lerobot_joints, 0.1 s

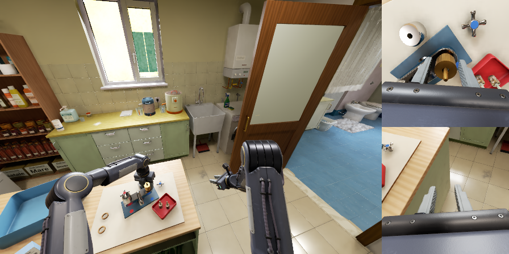R joints -9 47 -38 109 -73 -45 34, 561 -225 139, 64 43 -64, 56 -83 0, 34. L joints 16 64 31 68 -55 65 -166, 603 192 88, 0 0 -100, -25 -97 0, 50. Torso joints 522. Base. Camera 64 -12 823, 85 -12 -51, -13 -99 0
{"right_j1.pos": -8.6, "right_j2.pos": 46.9, "right_j3.pos": -38.0, "right_j4.pos": 108.8, "right_j5.pos": -72.8, "right_j6.pos": -45.3, "right_j7.pos": 34.0, "right_grip.pos": 31, "left_j1.pos": 15.9, "left_j2.pos": 64.3, "left_j3.pos": 31.2, "left_j4.pos": 67.5, "left_j5.pos": -54.8, "left_j6.pos": 65.0, "left_j7.pos": -165.5, "left_grip.pos": 45, "t1.pos": 522.4, "forward.pos": 0.0, "left.pos": 0.0, "turn_left.pos": 0.0}

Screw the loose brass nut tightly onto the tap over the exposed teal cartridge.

{"right_j1.pos": -8.6, "right_j2.pos": 46.9, "right_j3.pos": -38.0, "right_j4.pos": 108.8, "right_j5.pos": -72.8, "right_j6.pos": -45.3, "right_j7.pos": 34.0, "right_grip.pos": 31, "left_j1.pos": 14.0, "left_j2.pos": 63.4, "left_j3.pos": 27.2, "left_j4.pos": 67.5, "left_j5.pos": -51.2, "left_j6.pos": 63.4, "left_j7.pos": -143.0, "left_grip.pos": 45, "t1.pos": 522.4, "forward.pos": 0.0, "left.pos": 0.0, "turn_left.pos": 0.0}
